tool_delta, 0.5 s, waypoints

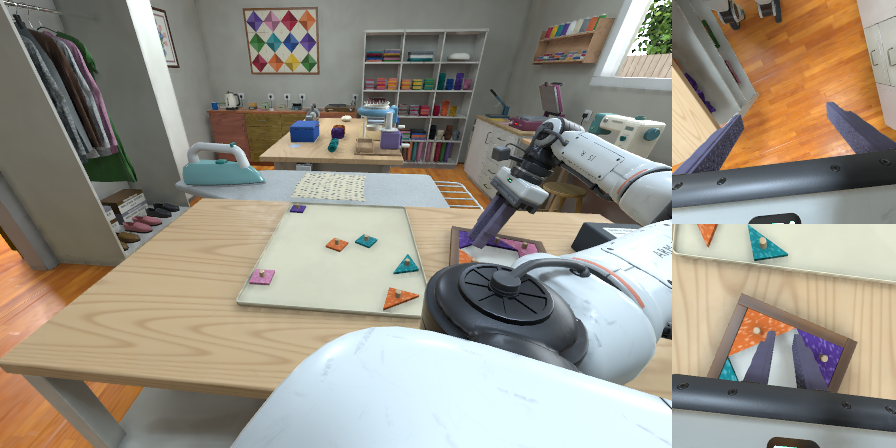R 343 355 546, -34 94 4, 13 0 99, 27. L -459 55 -101, 0 100 0, -37 0 -93, 128. Base. Head -68 30. Camera 418, 0 50 87, 100 0 0

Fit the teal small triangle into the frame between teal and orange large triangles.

R626456558506468471500 L500500500 B500500500
